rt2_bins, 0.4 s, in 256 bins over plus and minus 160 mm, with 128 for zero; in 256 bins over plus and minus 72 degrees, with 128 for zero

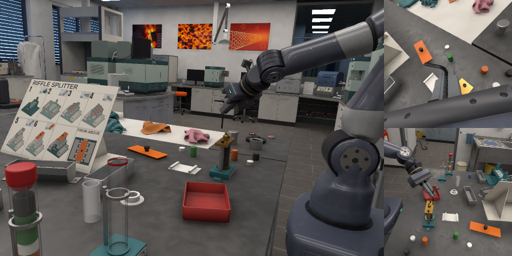R 423 -42 213, 67 -38 -64, -49 -87 0, 4. Base. Camera 126 781 341, 44 -87 -22, -89 -46 5

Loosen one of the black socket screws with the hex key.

0 117 118 121 128 128 89 254 128 128 128
